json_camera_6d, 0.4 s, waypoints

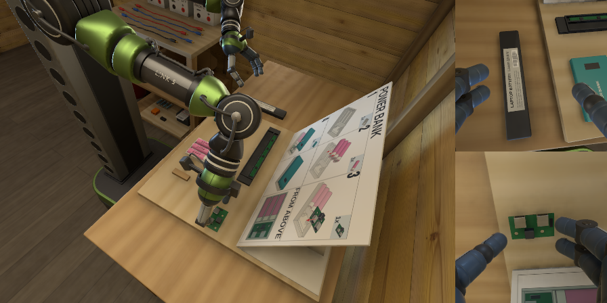R -29 128 519, -8 63 77, 46 -67 59, 46, tips 0 -32 145, 12 31 147, -12 31 147. L 75 -255 779, 48 83 29, -65 55 -52, 80, tips 0 49 145, 12 -48 146, -12 -48 147. Base. Camera 555, 8 -63 -77
{"right": {"position": [-0.029, 0.128, 0.519], "rotation": [-0.883, -0.404, 0.237, 0.462, -0.665, 0.587], "gripper": 0.046, "thumb": [0.000, -0.032, 0.145], "index": [0.012, 0.031, 0.147], "middle": [-0.012, 0.031, 0.147]}, "left": {"position": [0.075, -0.255, 0.779], "rotation": [0.589, -0.058, -0.806, -0.653, 0.553, -0.518], "gripper": 0.080, "thumb": [0.000, 0.049, 0.145], "index": [0.012, -0.048, 0.146], "middle": [-0.012, -0.048, 0.147]}, "base": [0.000, 0.000, 0.000]}

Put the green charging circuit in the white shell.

{"right": {"position": [-0.031, 0.151, 0.548], "rotation": [-0.884, -0.403, 0.238, 0.461, -0.665, 0.588], "gripper": 0.046, "thumb": [0.000, -0.033, 0.146], "index": [0.012, 0.031, 0.147], "middle": [-0.012, 0.031, 0.147]}, "left": {"position": [0.075, -0.255, 0.779], "rotation": [0.590, -0.058, -0.806, -0.653, 0.552, -0.518], "gripper": 0.080, "thumb": [0.000, 0.049, 0.145], "index": [0.012, -0.048, 0.146], "middle": [-0.012, -0.048, 0.147]}, "base": [0.000, 0.000, 0.000]}
